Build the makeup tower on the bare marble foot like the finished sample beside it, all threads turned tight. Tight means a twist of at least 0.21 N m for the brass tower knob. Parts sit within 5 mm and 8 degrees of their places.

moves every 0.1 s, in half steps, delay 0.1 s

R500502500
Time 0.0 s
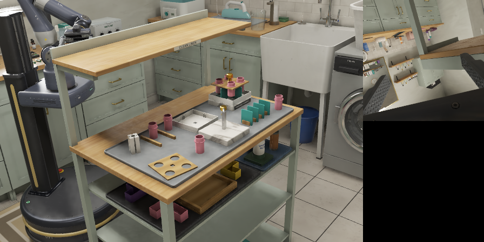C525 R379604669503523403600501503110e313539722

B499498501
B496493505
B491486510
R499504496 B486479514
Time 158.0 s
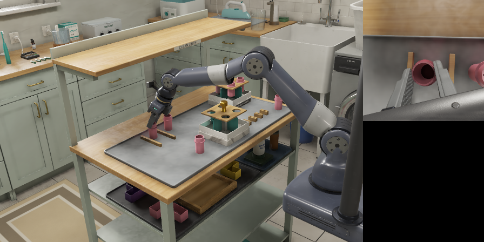C525 R461676615458589520543500590033e556603566

R503466497
R517452496500498500500
R536452495500494500500
R560452493500492500500
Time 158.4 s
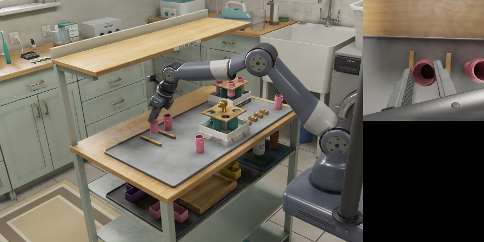C525 R466667615458589519541500591033e561597565

R578454491498492500500
R584454491498490499500
R587456493500490498500
R586456491500490500500
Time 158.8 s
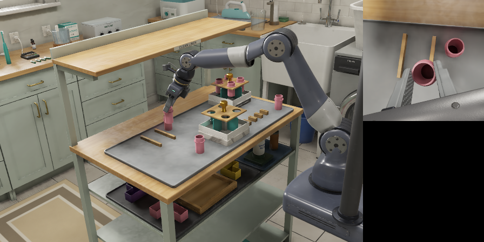C525 R484657614456589515535501594033e577585561

R586456491500490500500
R587456493500490498500
R586460491500490498500
R588472490498490500500
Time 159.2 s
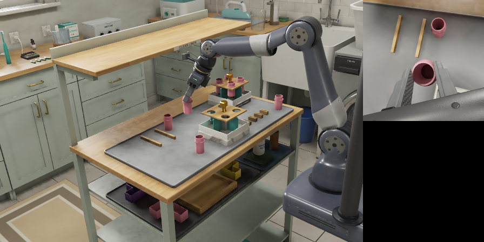C525 R503647613455588511527501596033e593576556

R589484492498490499500
R575494494500492498500
R558502494500494498500
R532514494500496500500
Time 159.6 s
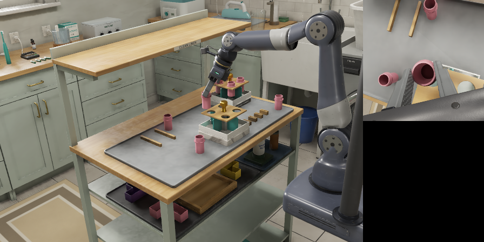C525 R520645612454588508521503598033e605573550

R512522497
R502518500
hold
hold
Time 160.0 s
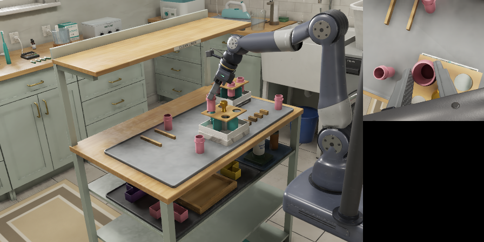C525 R522648612454588507520503598033e605572550

hold
R499510496
R499518496
R497522497
R498524499
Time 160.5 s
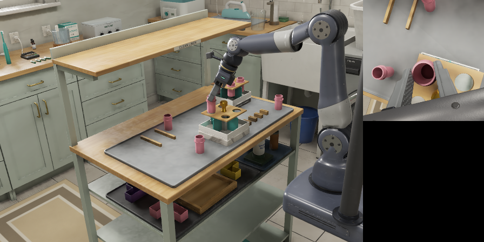C525 R522650612454588507520503598033e605573551

R498534499
R500542498
R499540496
R499532496
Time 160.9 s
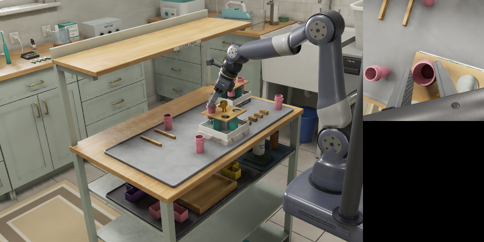C525 R522658612454588507520503598033e603573552

R498524499
R498516499
hold
R499504496
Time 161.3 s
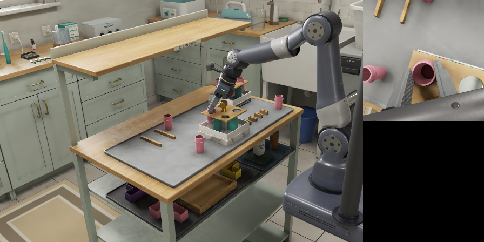C525 R522661612454588507520502598033e602574553

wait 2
R500502498500500498513
hold
R498502499
hold
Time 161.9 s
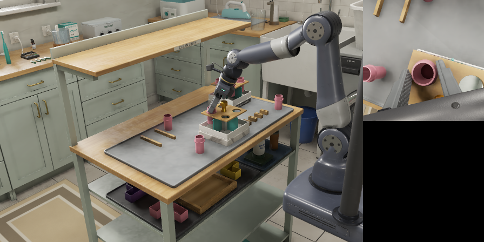C525 R522661612454589507520503598046e602574553

hold
hold
R507486496
R513468495
R506460499502504500500
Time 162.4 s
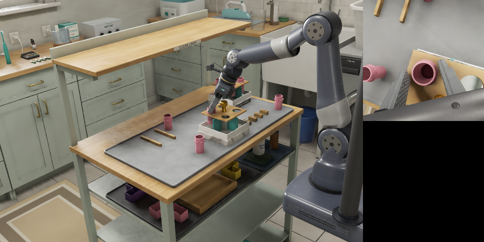C525 R523659612454589507520503598046e604573552

R487464507502508500500
R455476517500512498500
R429492528500516498508
R412512536501520498500
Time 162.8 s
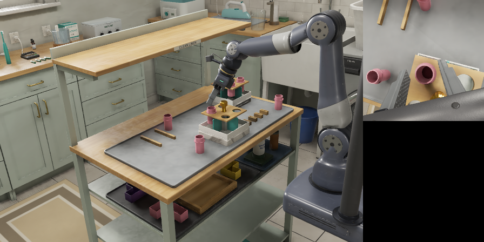C525 R518652615455589511527502596046e599574554

R410526537502522500500
R408536535502522500500
R410538537502520500500
R416536533502520500500
